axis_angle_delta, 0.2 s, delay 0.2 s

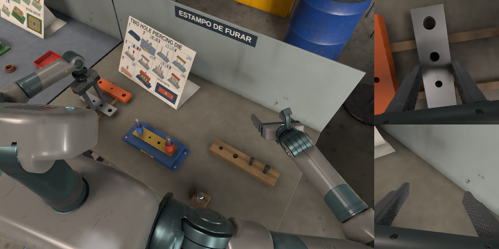R 645 -329 208, 74 34 -58, 42 -91 0, 100. L 589 451 29, -3 -13 -99, -97 23 0, 54. Base. Camera -22 -252 1051, 52 20 -83, 34 -94 -1

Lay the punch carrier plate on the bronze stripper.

right position: 0.0 0.1 0.0; rotation: 1.00 0.04 0.03 0.1
left position: -0.2 -0.7 3.8; rotation: -0.22 -0.95 -0.21 0.1; gripper: 4.0
base: 0.0 0.0 0.0
